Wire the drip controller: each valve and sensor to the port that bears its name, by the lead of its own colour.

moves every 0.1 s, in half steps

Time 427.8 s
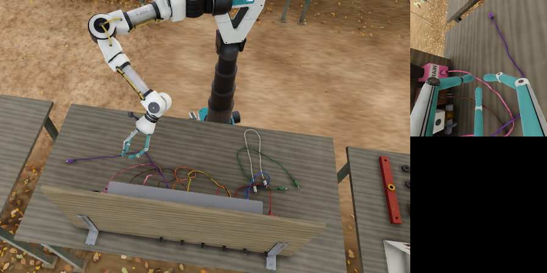C558 R426826428445571455554571545025t500481700i516510699m484509700e412719508

R369506525500546500500
R368508523500544500500
R368514523500540500500
R370522519500536500500
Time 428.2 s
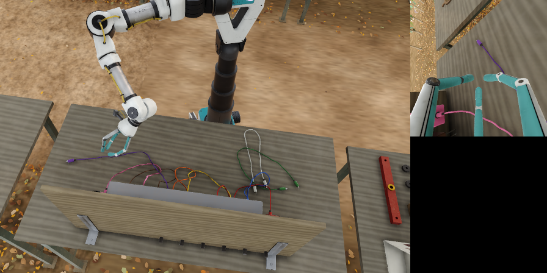C558 R402828433436571471564571530025t500481700i516510699m484509700e410719512

R374528515500532500500
R391536510500526500500
R414540504500518500500e513508472
R443534502
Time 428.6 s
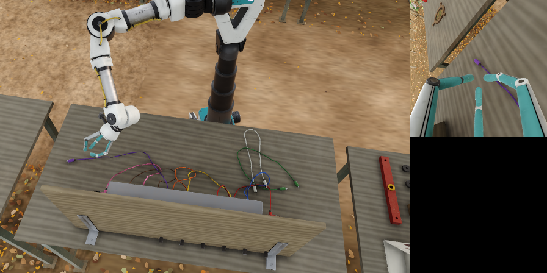C558 R382835436432571482569570519025t500481700i516510699m484509700e411721511

R472518500498504501500
hold
hold
hold
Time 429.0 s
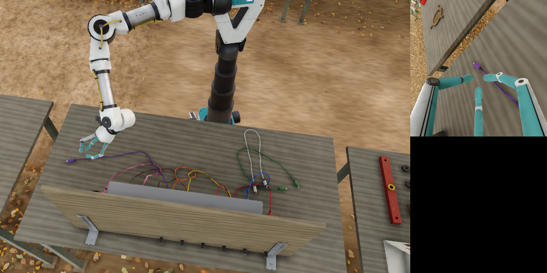C558 R378837436431571483569571517025t500481700i516510699m484509700e412721509

hold
hold
R481506502t500503500i498499500m503498500
R460516498t500505500i496497500m505497500
R439528497500502500500t500505500
